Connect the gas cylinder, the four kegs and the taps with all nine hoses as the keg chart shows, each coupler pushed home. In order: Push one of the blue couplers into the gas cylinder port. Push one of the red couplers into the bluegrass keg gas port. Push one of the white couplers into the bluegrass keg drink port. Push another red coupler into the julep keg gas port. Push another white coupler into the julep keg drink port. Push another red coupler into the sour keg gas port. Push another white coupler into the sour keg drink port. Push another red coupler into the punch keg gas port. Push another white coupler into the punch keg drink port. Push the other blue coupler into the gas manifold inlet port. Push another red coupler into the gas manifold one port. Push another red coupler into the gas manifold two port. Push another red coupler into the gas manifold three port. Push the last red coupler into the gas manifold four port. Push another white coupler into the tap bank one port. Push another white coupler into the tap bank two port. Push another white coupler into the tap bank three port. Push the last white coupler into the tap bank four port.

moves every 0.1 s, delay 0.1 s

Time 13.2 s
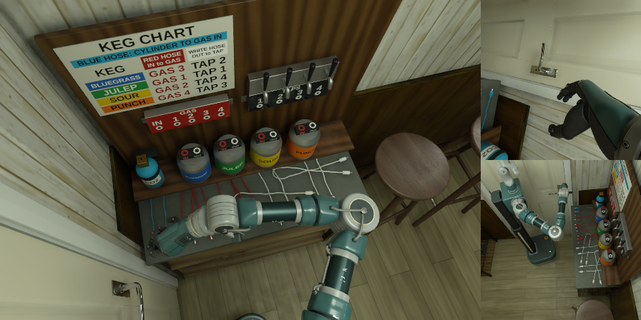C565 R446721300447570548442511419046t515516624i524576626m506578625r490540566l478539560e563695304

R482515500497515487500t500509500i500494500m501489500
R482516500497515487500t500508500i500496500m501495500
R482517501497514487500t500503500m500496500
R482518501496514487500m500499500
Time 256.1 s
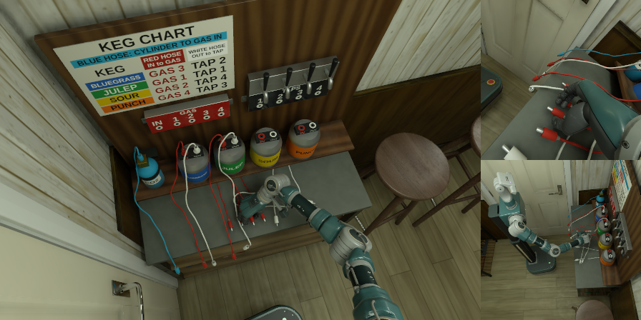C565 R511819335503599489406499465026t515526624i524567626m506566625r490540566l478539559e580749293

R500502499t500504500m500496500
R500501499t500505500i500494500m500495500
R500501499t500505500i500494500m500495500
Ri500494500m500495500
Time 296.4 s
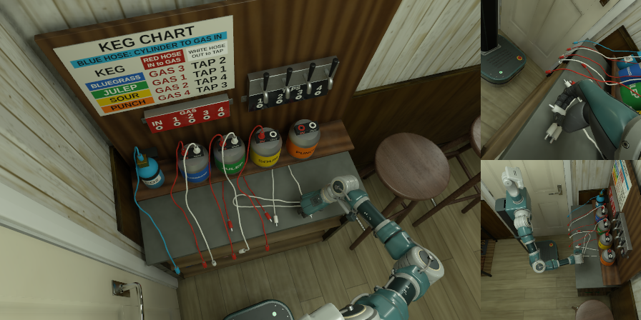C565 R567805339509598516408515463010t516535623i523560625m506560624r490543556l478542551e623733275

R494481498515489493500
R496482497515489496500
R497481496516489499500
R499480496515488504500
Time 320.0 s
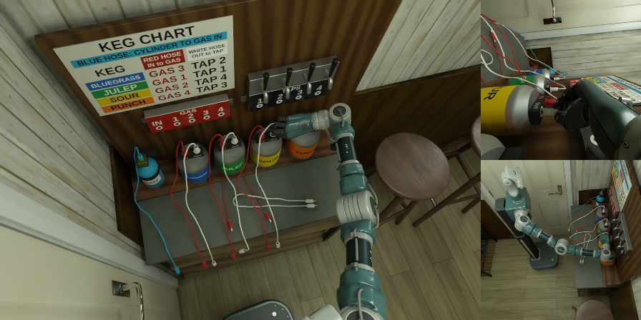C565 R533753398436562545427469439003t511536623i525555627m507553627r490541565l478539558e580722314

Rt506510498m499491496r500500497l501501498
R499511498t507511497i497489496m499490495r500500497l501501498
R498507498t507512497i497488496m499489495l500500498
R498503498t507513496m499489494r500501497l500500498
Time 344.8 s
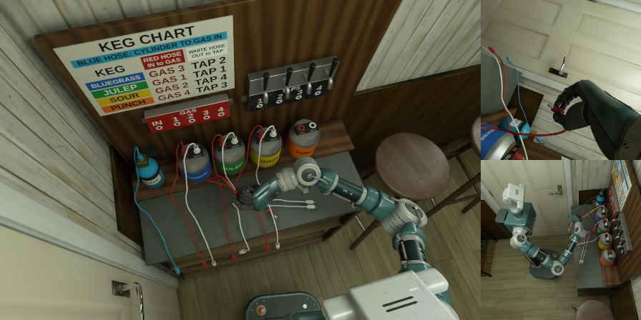C565 R499734334415541534464503407010t515536624i523561625m506560625r490542556l478542551e618734312

R502459504504500500500
R502459504504501500500
R502459504504501499500
R502459503503501498500
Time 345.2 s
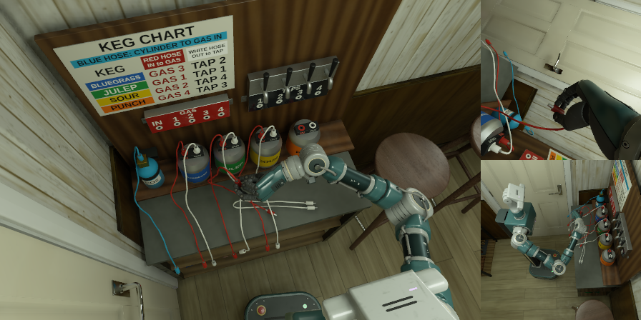C565 R501717337416540537463508407010t515536624i523561625m506560625r490542556l478542551e619724317

R502459503503502498500
R502459504502502498500
R502459504502502498500
R502459504502502498500
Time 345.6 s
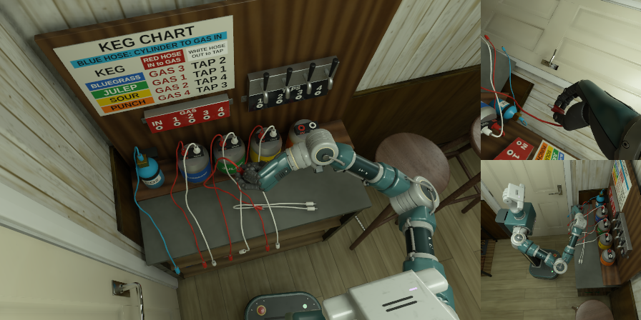C565 R502703339418541540461511409010t515536624i523561625m506560625r490542556l478542551e618712321

R502459504503503497500e493473508
R502458504503503497500e492473507
R501459504502503497500e493470506
R501459504502503497500
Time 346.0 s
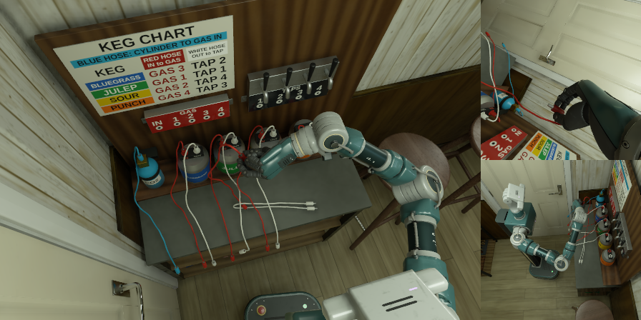C565 R504684341422544545458516411010t515536624i523561625m506560625r490542556l478542551e615700324

R502459504502503497500
R502458504502503497500
R501460504501503496500
R501463504501503496500
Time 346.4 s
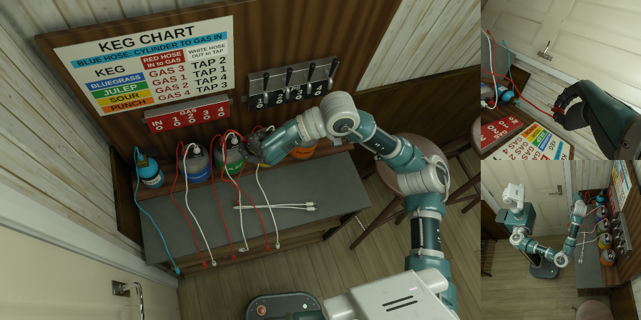C565 R505669344426546549455520413010t515536624i523561625m506560625r490542556l478542551e612686325

R500475502501503498500
R500489500
hold
hold
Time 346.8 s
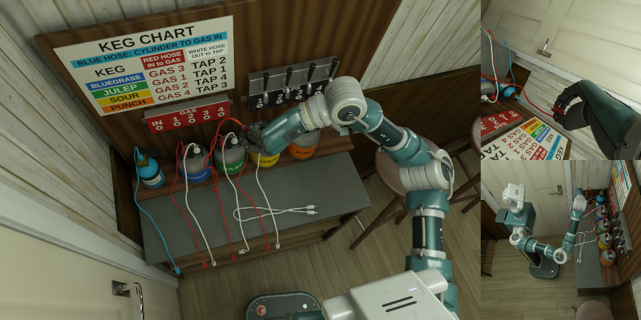C565 R505663345428547551453521414010t515536624i523561625m506560625r490542556l478542551e610681325

hold
hold
R498500497
R497500497
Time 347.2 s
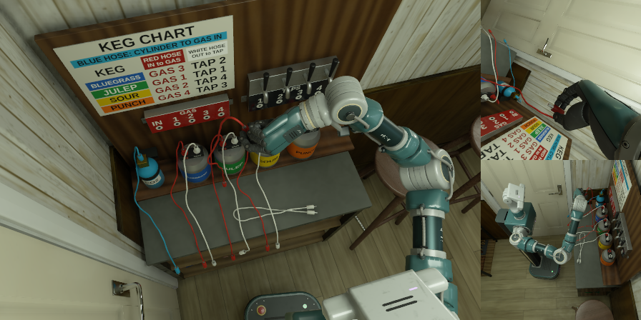C565 R505663345428547551453521414010t515536624i523561625m506560625r490542556l478542551e610681325

hold
hold
hold
hold
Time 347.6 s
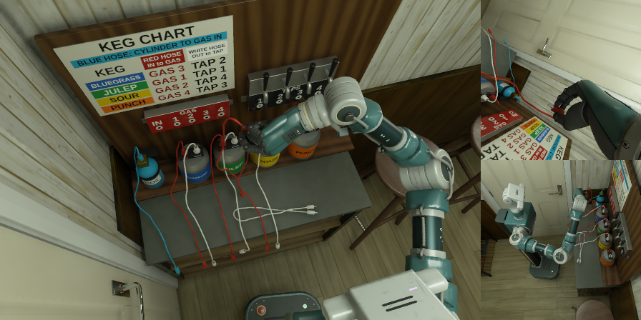C565 R505663344428547551453521414010t515536624i523561625m506560625r490542556l478542551e610681325

hold
hold
hold
hold
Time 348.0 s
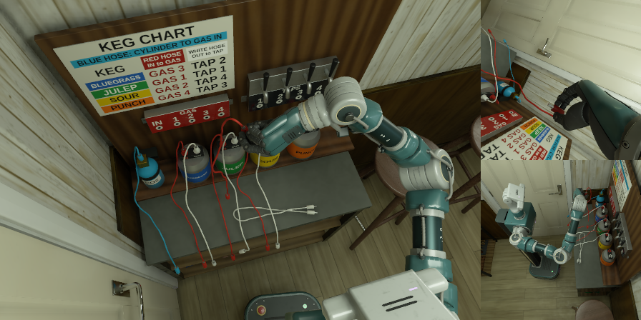C565 R505663344428547551453521414010t515536624i523561625m506560625r490542556l478542551e610681325

hold
hold
hold
hold
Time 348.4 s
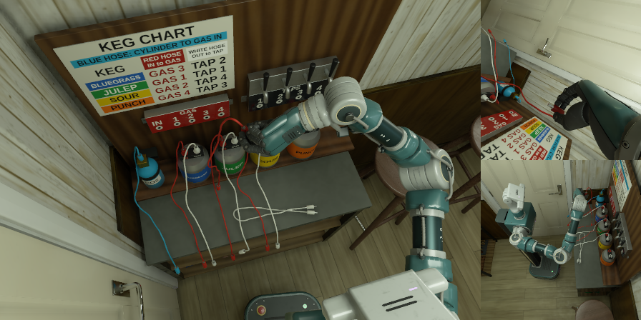C565 R505663344428547551453521414010t515536624i523561625m506560625r490542556l478542551e610681325

hold
hold
hold
hold
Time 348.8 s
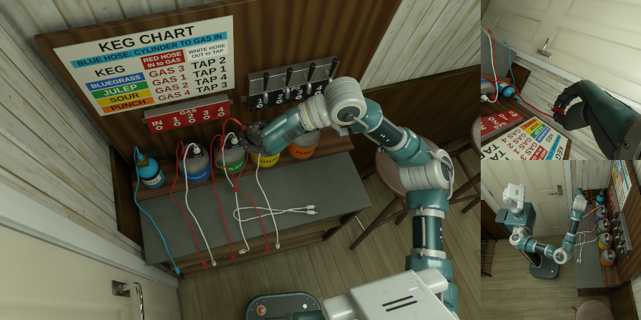C565 R505663344428547551453521414010t515536624i523561625m506560625r490542556l478542551e610681325

hold
hold
hold
hold
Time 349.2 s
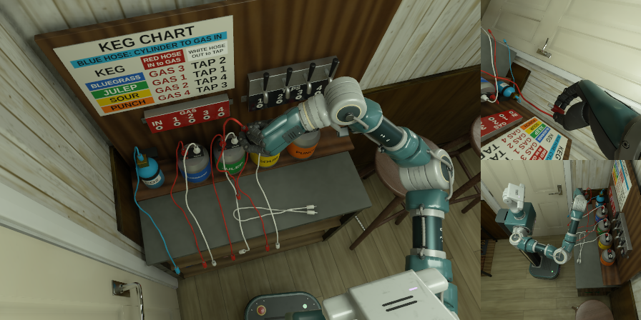C565 R505663344428547551453521414010t515536624i523561625m506560625r490542556l478542551e610681325

hold
hold
hold
hold
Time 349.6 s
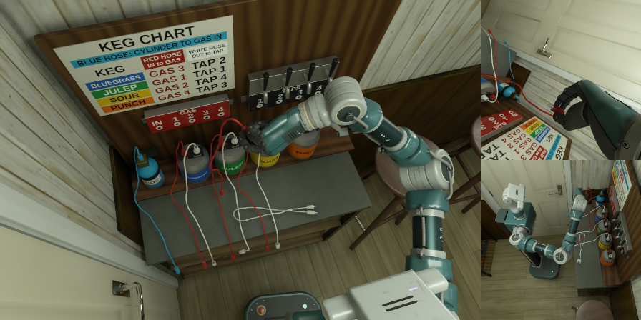C565 R505663344428547551453521414010t515536624i523561625m506560625r490542556l478542551e610681325

hold
hold
Rt503528488m499487494r500501500
hold
